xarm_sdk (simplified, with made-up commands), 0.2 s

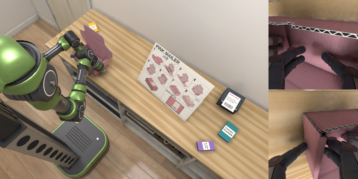R 477 17 36, 30 35 -89, -11 94 33, 22, tips 0 -21 144, 12 20 147, -12 18 146. L 488 131 31, 20 -44 -87, 10 90 -43, 34, tips 0 26 146, 12 -25 147, -12 -25 147. Base. Camera 56 -641 1117, 36 30 -88, 64 -77 0
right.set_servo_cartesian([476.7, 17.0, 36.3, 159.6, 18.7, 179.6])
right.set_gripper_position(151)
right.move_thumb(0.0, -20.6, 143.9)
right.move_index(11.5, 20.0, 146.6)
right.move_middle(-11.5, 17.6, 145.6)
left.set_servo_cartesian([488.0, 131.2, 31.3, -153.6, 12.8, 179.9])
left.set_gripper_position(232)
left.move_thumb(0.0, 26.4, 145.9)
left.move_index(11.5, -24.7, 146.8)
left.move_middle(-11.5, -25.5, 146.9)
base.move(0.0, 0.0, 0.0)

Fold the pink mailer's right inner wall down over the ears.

right.set_servo_cartesian([478.8, 10.6, 27.2, 161.6, 19.8, 179.8])
right.set_gripper_position(83)
right.move_thumb(0.0, -14.9, 141.9)
right.move_index(11.5, 15.9, 145.2)
right.move_middle(-11.5, 13.9, 144.8)
left.set_servo_cartesian([485.5, 127.1, 16.6, -152.1, 12.0, 180.0])
left.set_gripper_position(347)
left.move_thumb(0.0, 43.1, 148.9)
left.move_index(11.5, -24.6, 146.8)
left.move_middle(-11.5, -25.8, 147.1)
base.move(-0.1, 0.0, 0.0)
